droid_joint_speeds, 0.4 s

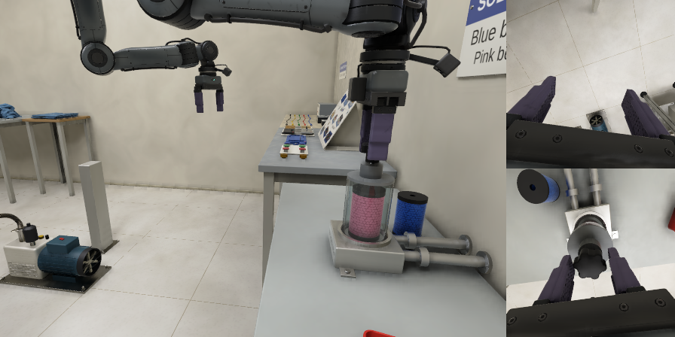R joints 21 19 40 62 -67 -90 -122, 453 -534 200, 0 0 -100, -56 -83 0, 49. L joints -4 -1 -4 106 11 -101 108, 409 219 220, 1 -5 -100, -90 -43 1, 94. Torso joints 684. Base. Camera 67 -870 297, 42 87 -27, 90 -43 0

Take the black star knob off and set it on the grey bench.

[-0.09, -0.18, 0.03, 0.25, 0.87, -0.11, 1.16, 0.48, 0.00, 0.00, 0.00, 0.00, 0.00, 0.00, 0.00, 0.00, 0.000, 0.000, 0.000, 0.000]
